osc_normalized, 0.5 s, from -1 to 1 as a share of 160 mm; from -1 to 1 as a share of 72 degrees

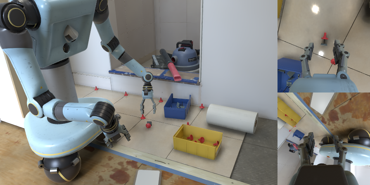R 436 -130 296, -17 50 -85, -59 -74 -32, 60. L 260 424 113, 16 -35 -92, -93 -36 -3, 62. Camera 991 -816 888, -49 77 -40, 86 51 -7

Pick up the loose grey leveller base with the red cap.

[0.000, 0.000, 0.000, 0.000, 0.000, 0.000, -0.16, -0.046, 0.143, -0.199, 0.050, 0.035, -0.045, -0.20]
